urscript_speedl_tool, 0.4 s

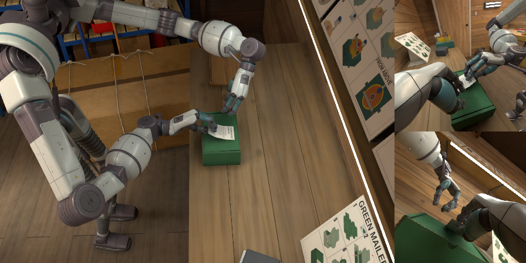R -7 1165 1110, 81 58 0, 58 -81 1, 0, tips 22 51 152, 33 68 154, 9 69 153. L 61 1135 1202, -42 91 -3, -1 3 100, 17, tips 22 -39 153, 34 -77 155, 9 -77 154. Base. Camera 1278, -4 73 68, 100 5 0

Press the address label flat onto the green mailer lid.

speedl(in_tool([0.001, -0.012, 0.016, 0.60, 0.00, 0.00]), a=5) # right
rq_move(255) # right
set_thumb([0.000, 0.000, 0.000]) # right
set_index([0.000, 0.000, 0.000]) # right
set_middle([0.000, 0.000, 0.000]) # right
speedl(in_tool([0.000, 0.000, 0.000, 0.00, 0.00, 0.00]), a=5) # left
rq_move(219) # left
set_thumb([0.000, 0.000, 0.000]) # left
set_index([0.000, 0.000, 0.000]) # left
set_middle([0.000, 0.000, 0.000]) # left
set_base([0.000, 0.000, 0.000])
